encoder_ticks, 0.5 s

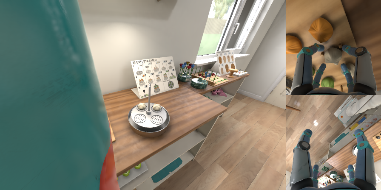R joints 92 33 -49 93 98 -115 -8, 412 -74 505, 0 0 -100, 0 100 0, 126, tips 0 -73 123, 72 0 123, 0 72 123, -72 0 123. L joints -37 -1 97 80 -145 88 83, -303 543 36, 0 0 -100, -96 -27 0, 63, tips 0 38 123, 38 0 123, 0 -38 123, -38 0 123. Torso joints 612. Base. Head 60 32. Camera 120 78 428, 42 74 -53, 87 -50 0
3093,2419,1495,3106,3166,744,1955,126,0,-73,123,72,0,123,0,72,123,-72,0,123,1625,2031,3150,2962,395,3051,2997,63,0,38,123,38,0,123,0,-38,123,-38,0,123,612,0,0,2048,2731,2411

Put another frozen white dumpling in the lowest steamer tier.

3093,2419,1495,3105,3165,743,1955,126,0,-73,123,72,0,123,0,72,123,-72,0,123,1629,2033,3145,2945,392,3033,2992,60,0,38,123,33,0,123,0,-33,123,-33,0,123,612,0,0,2048,2730,2411
